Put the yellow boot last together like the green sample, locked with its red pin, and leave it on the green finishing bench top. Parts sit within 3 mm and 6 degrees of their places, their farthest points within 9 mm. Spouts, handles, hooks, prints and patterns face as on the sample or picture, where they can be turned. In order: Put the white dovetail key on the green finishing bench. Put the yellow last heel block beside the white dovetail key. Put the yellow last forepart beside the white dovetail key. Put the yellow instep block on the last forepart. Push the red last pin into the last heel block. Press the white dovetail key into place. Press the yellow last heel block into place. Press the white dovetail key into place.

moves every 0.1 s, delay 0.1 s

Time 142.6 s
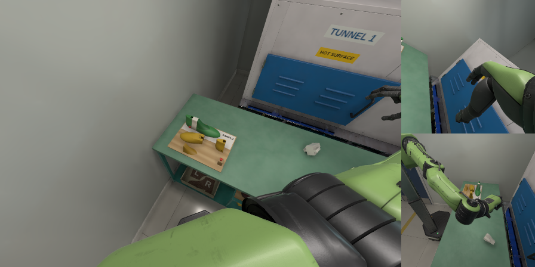C556 R667597348496588547452457576079t514499624i524593626m506594626r490540566e618559282

hold
hold
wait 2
R499502500
R500505500e500506500
R500509500e500510500
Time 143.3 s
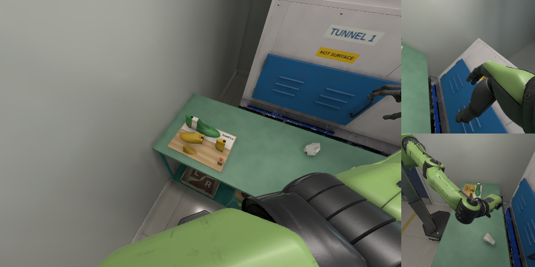C556 R667597348496588547452457576079t514499624i524593626m506594626r490540566e618559282

R500513500e500514500
R500516500e500516500
R500520500e500521500
R500523500e500523500
R500526500e500525499
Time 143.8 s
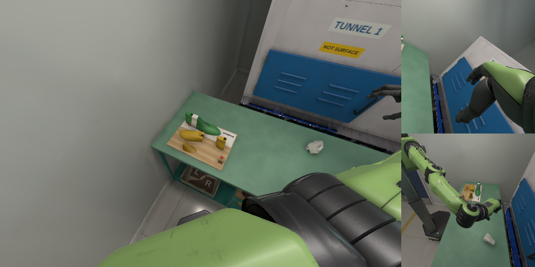C556 R667597348496588547452457576079t514499624i524593626m506594626r490540566e618559282

R500529500e500526498
R500528500e500526499
R500524500e500524500
R500523500e500523500
R500522500e500523500
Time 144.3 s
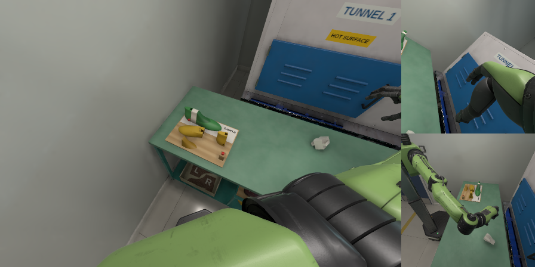C556 R667599348496588547452457576079t514499624i524593626m506594626r490540566e618559282

R500523500e500523500
R500523500e500523500
R500523500e500523500
R500523500e500524500
R500524500e500524500
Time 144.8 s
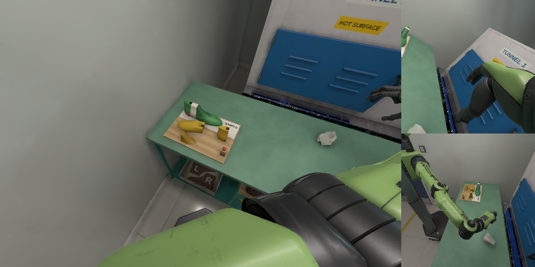C556 R667599348496588547452457576079t514499624i524593626m506594626r490540566e618559282

R500524500e500524500
R500524500e500524500
R500524500e500524500
R500524500e500524500
R500524500e500524500
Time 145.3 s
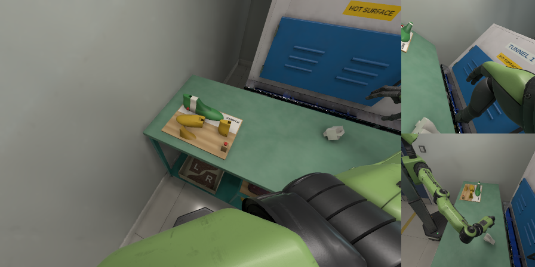C556 R667599348496588547452457576079t514499624i524593626m506594626r490540566e618559282

R500523500e500524500
R500523500e500523500
R500522500e500523500
R500523500e500524500
R500524500e500524500
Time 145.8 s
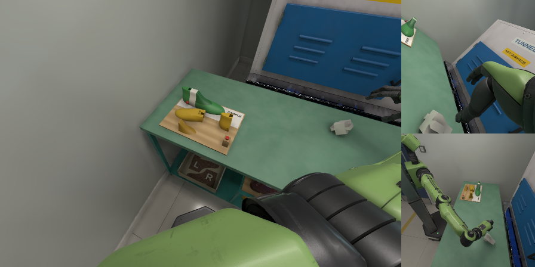C556 R667599348496588547452457576079t514499624i524593626m506594626r490540566e618559282

R500524500e500524500
R500524500e500524500
R500523500e500524500
R500523500e500524500
R500523500e500523500
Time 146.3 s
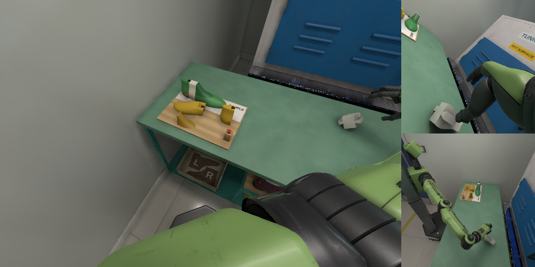C556 R667599348496588547452457576079t514499624i524593626m506594626r490540566e618559282

R500521500e500523500
R500518500e500521501
R500514500e500517501
R499511500e500512500
R499507500e500507500
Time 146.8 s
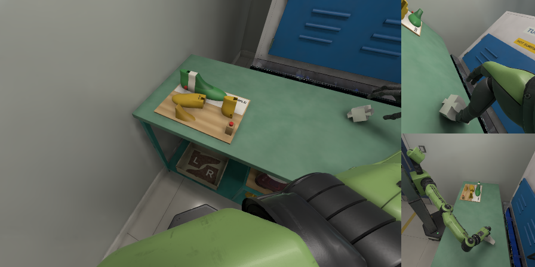C556 R667597348496588547452457576079t514499624i524593626m506594626r490540566e618559282

hold
hold
hold
hold
R501511504502501499500
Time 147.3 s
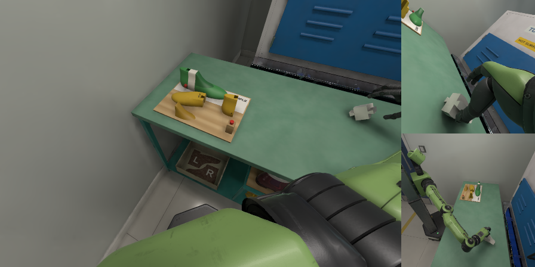C556 R667597348496588547452457576079t514499624i524593626m506594626r490540566e618559282

R501522508503502497500
R502527509503503496500
R501524508503503496500
R500520506503502497500
R500516505502502497500
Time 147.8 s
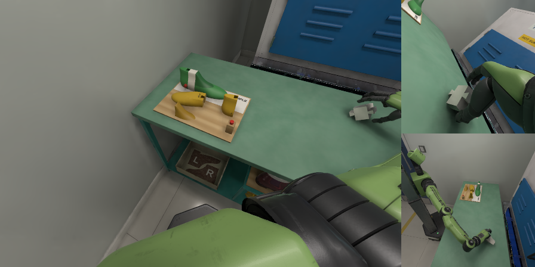C556 R667607352502586552453455576079t514499624i524593626m506594626r490540566e618563280

R500509503
hold
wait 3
R500500500t501504500i500497500m500496500
Rt501505500m500495500
Ri500497500m500495500
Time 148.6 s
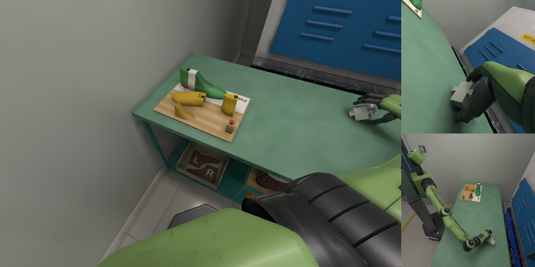C556 R668611353504585553453455576075t515501624i523592626m506592626r490540566e618565279

Rt500504500i500497500m500495500
Rt500505500i500497500m500495500
Ri500497500m500495500
Rt500504500i500496500m500495500
Rt500504500m500495500
Rt500504500i500496500m500495500
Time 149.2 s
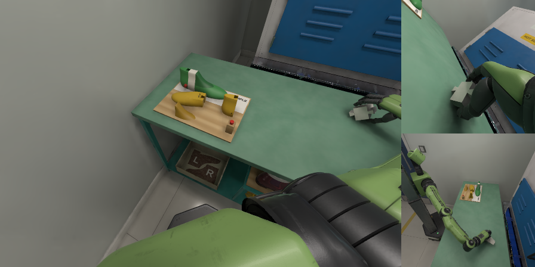C556 R668611353504585553453455576061t515508624i523587626m506583626r490540566e618565279

Rt500504500i500496500m500499500
Rt500499500i500496500
Ri500496500
Rt500504500i500499500m500497499
Rt501515498i500494499m500492498r500500498
Rt501525496i499490498m500488497r500500497
Rt501526495i499488498m500487497
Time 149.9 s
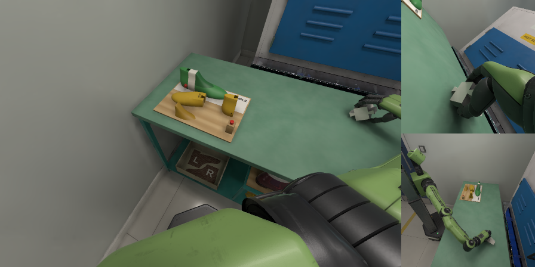C556 R668611353504585553453455576054t515512624i524581626m506580625r490540565e618565279

Rt501527495i499486498m499485497r500500497
Rr500500497
hold
Rr500500497
hold
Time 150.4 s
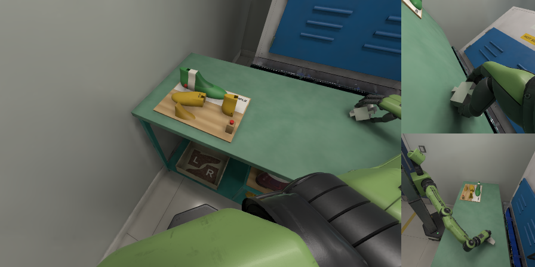C556 R668611353504585553453455576051t515513624i524580625m506579625r490541559e618565279

R500498500
R500492500500499500500t502527495r500501498
R500486502500500501500
R503485513500504500500
R506487526501510498500r500501499
R508491538503514497500e499492504
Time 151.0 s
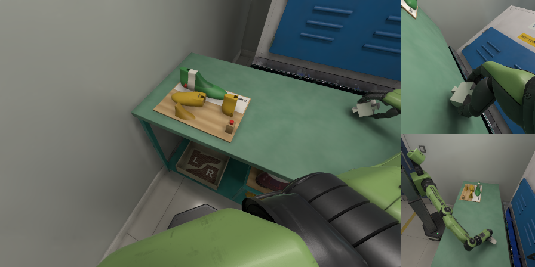C556 R669606357506585552456455578052t515513624i524580625m506579625r490542557e618563280

R507494543505516497500
R505499543506517496500
R503498541507518496500
R500500536508518496500
R498501533508518496500
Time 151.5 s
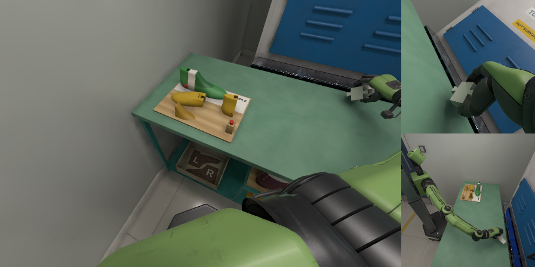C556 R672604377526579555477450583052t515513624i524580625m506579625r490542556e618561282

R496502529507519496500
R494502525506519496500
R492501521505518497500
R490501518504518498500
R489500515503519499500
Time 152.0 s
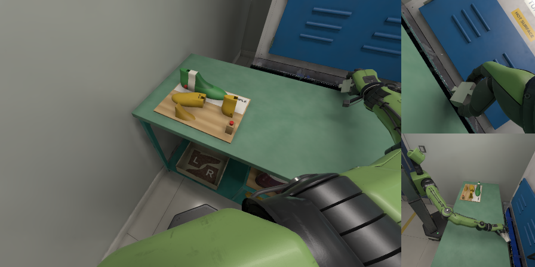C556 R670606390548571551501442581052t515513624i524580625m506579625r490542556e616568282

R487499512501519500500
R484498509499519501500
R483498507497519503500
R481498506496518505500
R479498504494516507500
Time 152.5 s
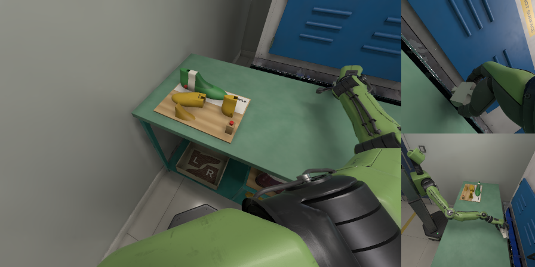C556 R663606395560574531530443577052t515513624i524580625m506579625r490542556e610579288

R478497502493515508500
R476497501491513510500
R475497500490512511500
R475498500490510512500
R475497499489508513500
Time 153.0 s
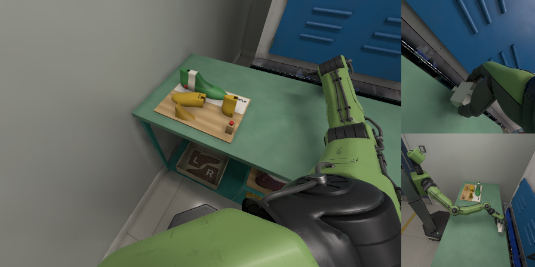C556 R651606395550586505556463574051t515513624i524580625m506579625r490542556e600584300

R476497499489507514500
R477497498490506515500
R478498497490505515500
R480498495490505516500
R483499494491505516500
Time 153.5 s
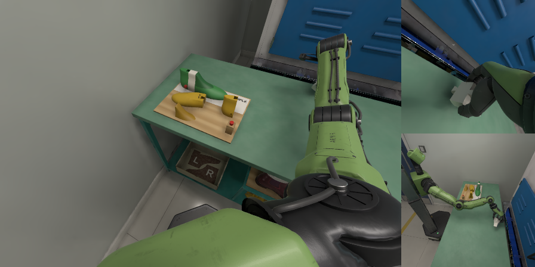C556 R638605393526595484570493571051t515513624i524580625m506579625r490542556e590579313

R486500492492505514500
R489501491493504512500
R493502491494504510500
R495503492496504509500
R497507495497503505500
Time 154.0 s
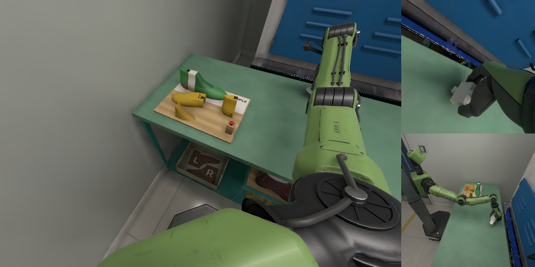C556 R631606389502595470574519564051t515513624i524580625m506579625r490542556e585569320

R499511498499502502500
R500511499
R500508500500501500500
R500503500
hold
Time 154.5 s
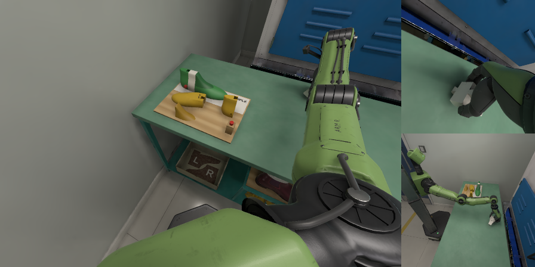C556 R631611388497595469576522562051t515513624i524580625m506579625r490542556e584568321

hold
R500502500t500521497i499490499m501490497r500501499
Rt500507500i500497500m500496500r500501500
Rt500499500i500501500m500501500r500499500
Rt500498500i500502500m499502500r500499501
Rt500497500i500504500m500503500
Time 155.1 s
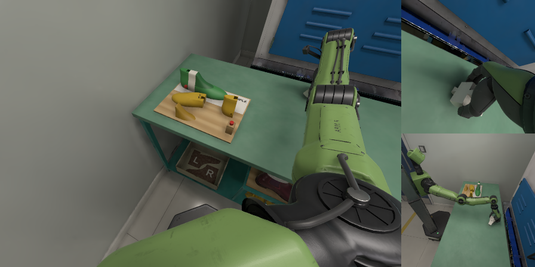C556 R631611388498595469576522562055t515511624i524581625m506580626r490542556e584568321

Rt500497500i500504500m500504500
Rt500491500i500510500m500511500r500499504
Rt500493500i500507500r500499505
Ri500505500r500498506
R500499500r500499505
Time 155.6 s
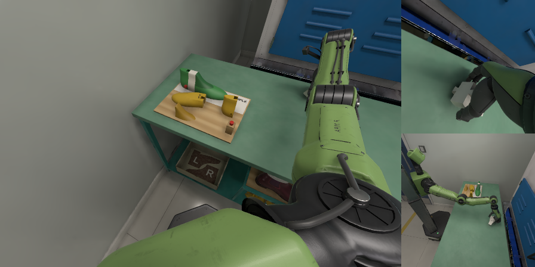C556 R631611388498595468576522562073t515502625i524591625m506591625r490541561e584568321

Rm501500500r500500504
hold
hold
R500498500r500500501
R500493500e501497500
R500485500e501489500
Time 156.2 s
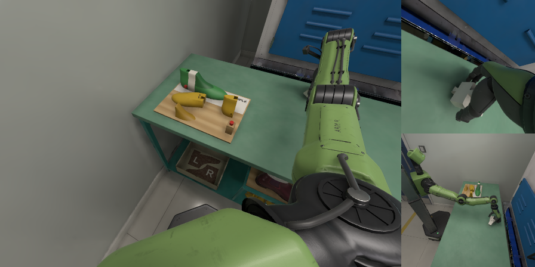C556 R631611388498595469575522562075t515502624i524591625m507591625r490541566e584568321

R500477500e501482500
R499473500e501478500
R499474500e500478500
R500478500e500478500
R500480500e500479500
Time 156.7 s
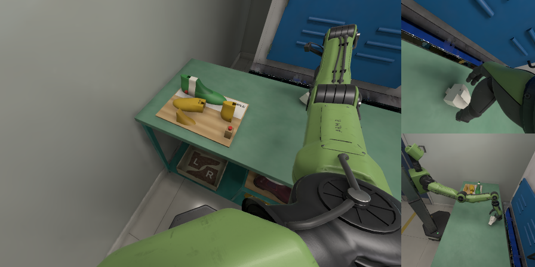C556 R631608388498595469575522562075t515502624i524591625m507591625r490541566e585569321

R500479500e500479500
R500477500e500479500
R500478500e500479500
R500479500e500480500
R500481500e500480500
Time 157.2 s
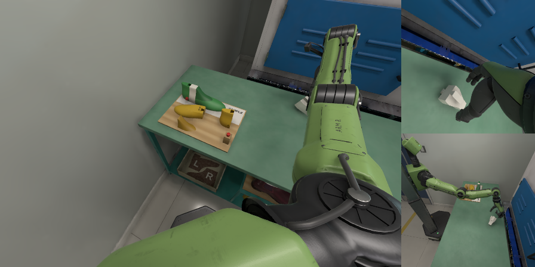C556 R631608388498595469575522562075t515502624i524591625m507591625r490541566e585568321

R500485500e499481500
R499491500e499487500
Re499495500
hold
hold
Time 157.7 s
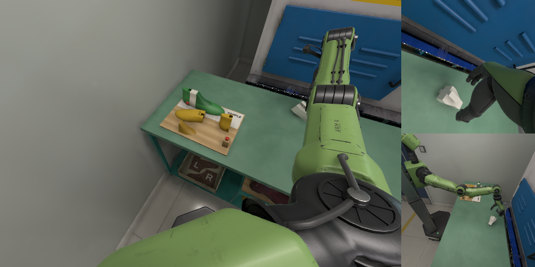C556 R631610388498595468576522562075t515502624i524591625m507591625r490541566e584568321

R500499500
R501499500t500501500i500498500m500498500
R508504501503503497500t500510500i500494500m500490500
R518510502507506494500t500511500m500495500
R526514503510509492500t500504500i500494500m500495500
R529515503513509491500t500503500i500495500m500497500
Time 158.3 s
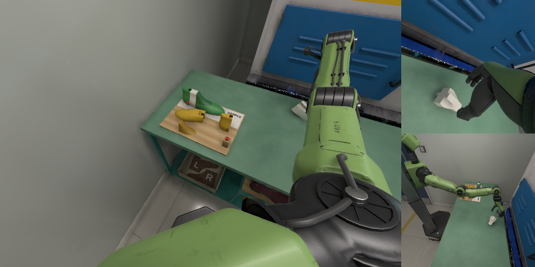C556 R634612389500596473579517559062t515509625i524586625m507585625r490541566e586570320

R530515504514509490500t500503500i500497500
R529514504515508490500t500499500m500499500
R528513503515507491500t500503500i500497500m500497500
R527511503515505492500t501512499i500493500m500493499r500500498
R526511502516504492500t500501500i500499500m500499500r500499500
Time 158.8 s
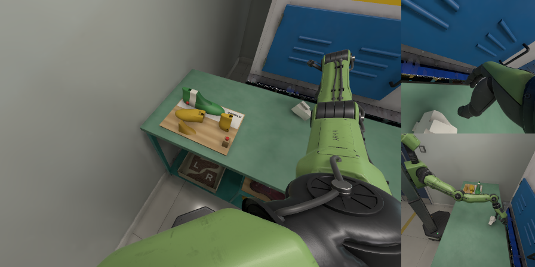C556 R650620391513599496587490548056t515511625i524582625m507582626r490541566e590577314

R525510501517504493500i500502500m500502500
R524508501518502494500r500500501
R523506500518501494500
R520505499518499495500
R518503499518498497500
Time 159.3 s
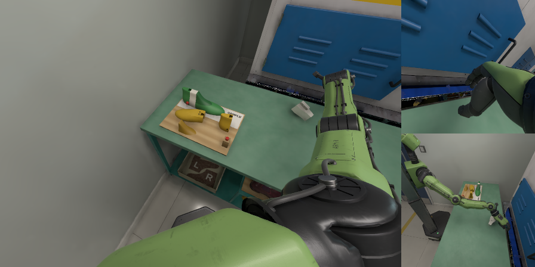C556 R663624393525594524587467536054t515512625i524581625m507581625r490540566e596582306

R514502499518496498500
R512500497518495499500
R509499496518493501500
R506498496517492503500
R502497495515490504500
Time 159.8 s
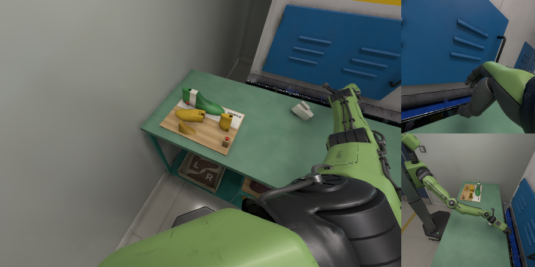C556 R670625394524580555584454530054t515512625i524581625m507581625r490540566e602586296

R499497495514489506500
R496497494513488507500
R492499492511488509500
R489499491509488510500
R487500490507487511500
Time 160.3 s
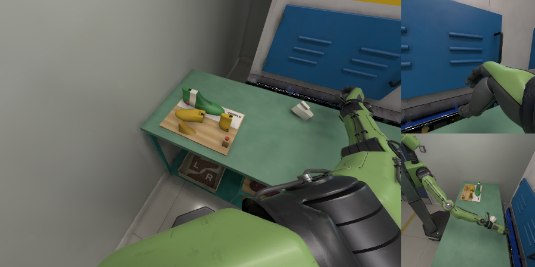C556 R669623391503566575582456535054t515512625i524581625m507581625r490540566e608585288

R485501489505487512500
R484503487504487513500
R482505486502488514500
R482506485501488514500
R481507484499488515500
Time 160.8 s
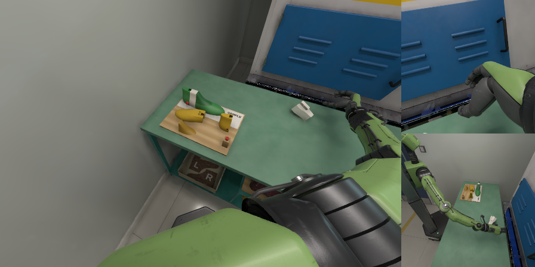C556 R659624385469556577581473552054t515512625i524581625m507581625r490540566e613582280

R481508482498489515500
R481509481496490515500
R482510480495491514500
R483509481495492513500
R485509482495493512500
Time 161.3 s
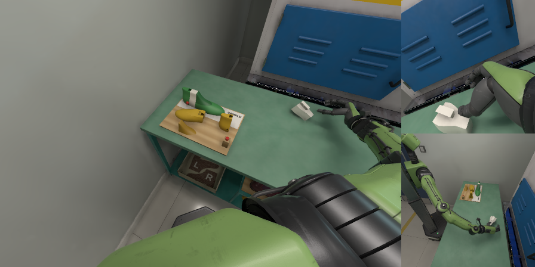C556 R649628376444549567575494566054t515512625i524581625m507581625r490540566e615580276

R490506487496496508500
R496502494498498504500
hold
hold
R497506504499502497500
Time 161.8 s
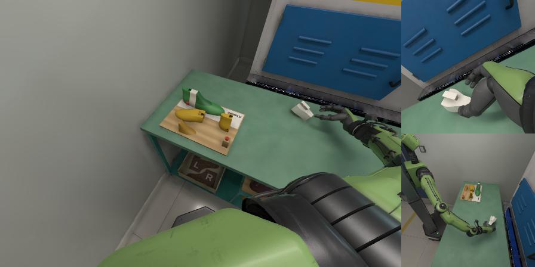C556 R644631371434544561570507571054t515512625i524581625m507581625r490540566e616579274

R494513508497504494500
R491517510496506493500
R491517509496506493500
R491515507496506493500
R492512505497505494500
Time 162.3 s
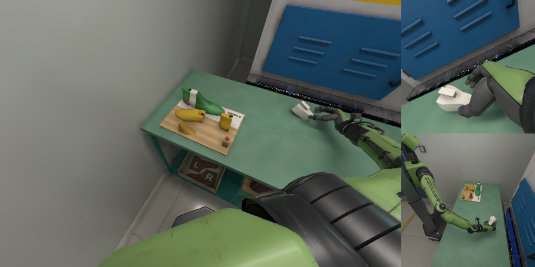C556 R642637374443552563575504566054t515512625i524581625m507581625r490540566e616580273

R494509504498504495500
R495507503498503496500
R496503502
hold
hold
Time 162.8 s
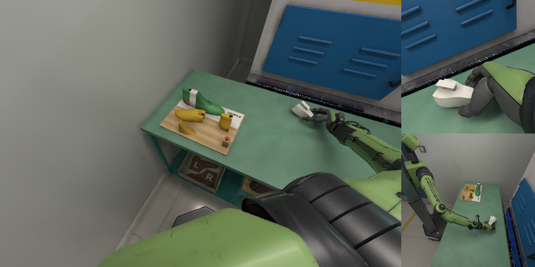C556 R639642376451559564580500561054t515512625i524581625m507581625r490540566e616581272

hold
Rt500506500i500495500m500495500
hold
Rt500506500i500495500m500495500
Rt500505500i500495500m500495500
R500500500t500504500i500495500m500495500
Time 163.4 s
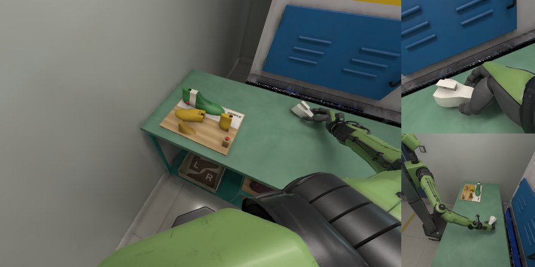C556 R639642376451559564579500561043t515518625i524576625m507576625r490540566e616580272

Rt500504500i500495500m500495500
Rt500505500i500495500m500495500
Rt500505500i500495500m500495500
Rt500505500i500495500m500495500
Rt500500499i500501500m500495500
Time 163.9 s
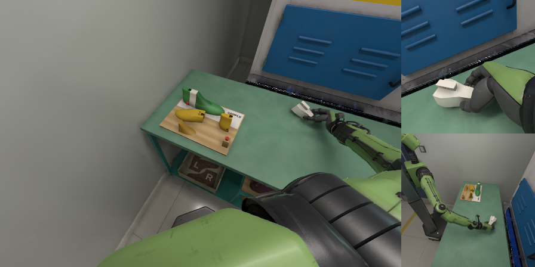C556 R639642376451559564580500561030t515524625i524569626m507568625r490540566e616581272

Rm500495500
Rt500507499i499496499m500498499
Rt502519496i499490498m499494497r500500498
Rt503529491i499486496m499490495r500500497
Rt503530490i498485496m499487495
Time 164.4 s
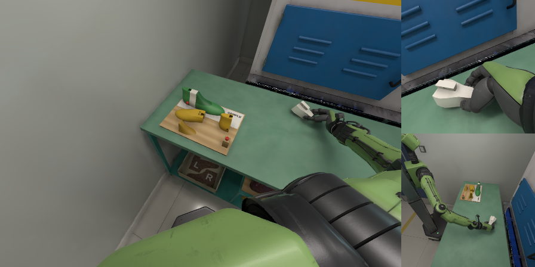C556 R639642376451559564579500561026t515525624i524568625m506566625r490540565e616581272

Rm500487495r500500497
Rr500500497
hold
Rm499487494r500500497
R500496500
R500489501498498501500
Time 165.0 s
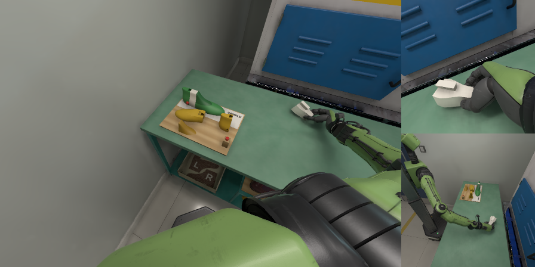C556 R639642376451559564579500561025t515526624i523568625m506565625r490540559e616580272

R498485503498496499500r500501498
R493487506498494494500
R488488509499493489500
R484488511499491486500m499488495r500501498
R482488511500490485500
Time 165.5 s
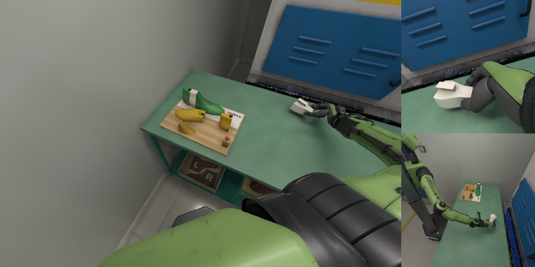C556 R636636379452566558573495568025t514526624i523568625m506565625r490541557e618574274

R481490511500490484500
R480491511500490484500
R479491510500490484500
R479491509500490484500
R479491508500490483500
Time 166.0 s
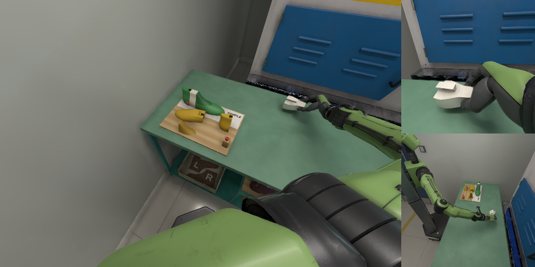C556 R626632384463579549556476580025t514526624i523568625m506565625r490542556e618568277

R478492507500490483500
R478492507500490484500
R478492506501491484500
R478492505501491484500
R477492504501490484500
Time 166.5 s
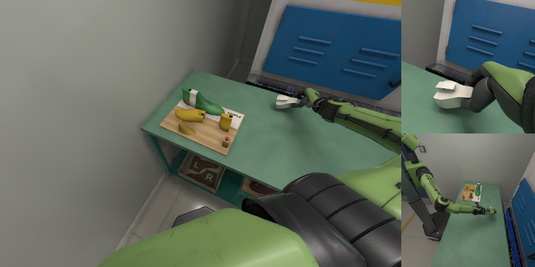C556 R616629387480587545532462587025t514526624i523568625m506565625r490542556e618564279

R477493502500490483500
R477493501500491483500
R477493500500491484500
R477493499501490484500
R477494498501490484500
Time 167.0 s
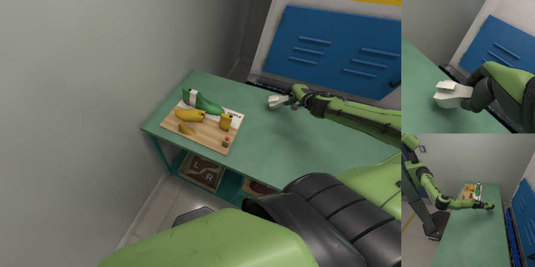C556 R605626388500590543504457590025t514526624i523568625m506565625r490542556e618560281

R478494497500490484500
R478496496500490484500
R478496495500490483500
R479496493500491483500
R480497492499491483500
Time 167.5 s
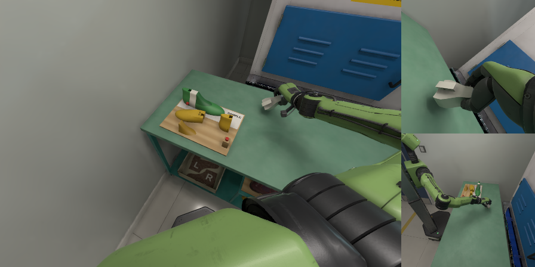C556 R595624386519587546476459588025t514526624i523568625m506565625r490542556e618560281

R480498491499490484500
R480499490499490484500i499484495r500501500
R482499489500490484500
R483501487500490484500
R484502486499490484500
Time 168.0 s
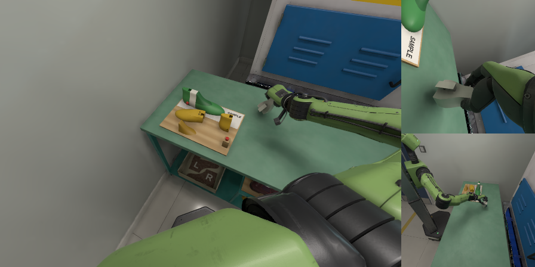C556 R586622381536579550450471582025t514526624i524568625m506565625r490543556e618558282

R484503486499489484500
R485504485499489484500
R487505485499490485500
R490506486499491487500
R492507488499492489500
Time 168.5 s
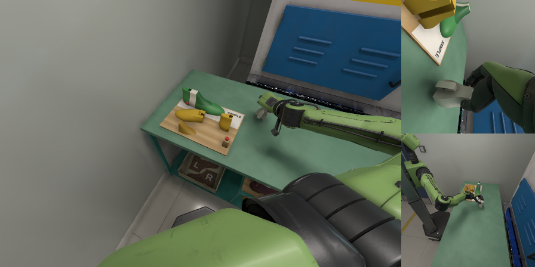C556 R579624374547568556431489571025t514526624i524568625m506565625r490543556e618562280

R493506489499493490500
R495508492499494493500
R498511496499495497500
R500512498500496500500
R500509500500497500500
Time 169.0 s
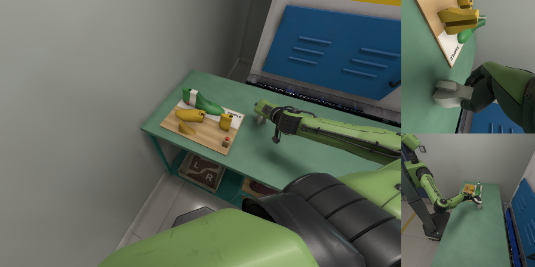C556 R577629370548563561422499563025t514526624i524568625m506565625r490543556e619568277

R500506500500498500500
hold
hold
hold
Rt503522493i498488496m500492497
Rt501508498i499496499m500497499
